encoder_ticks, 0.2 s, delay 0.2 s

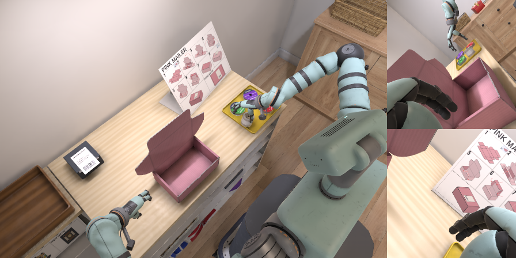R joints 96 80 -111 128 50 -47 105, 454 -221 127, 0 13 -99, 99 12 2, 74, tips 12 -4 105, 18 83 105, 4 82 105. L joints 20 73 -2 94 150 -95 -36, 431 363 204, 7 -25 -97, -24 93 -26, 47, tips 13 -10 105, 18 -69 105, 4 -70 105. Torso joints 273. Base. Camera 102 430 1131, 39 -37 -84, -71 -70 -2
3135,2955,788,3500,2619,1510,3241,74,12,-4,105,18,83,105,4,82,105,2278,2882,2024,3113,3753,970,1639,47,13,-10,105,18,-69,105,4,-70,105,273,0,0,2048

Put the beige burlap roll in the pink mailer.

3116,3097,725,3429,2628,1762,3033,74,12,-4,105,18,83,105,4,82,105,2280,2881,2021,3110,3752,969,1639,48,13,-9,105,18,-70,105,4,-69,105,273,0,0,2048
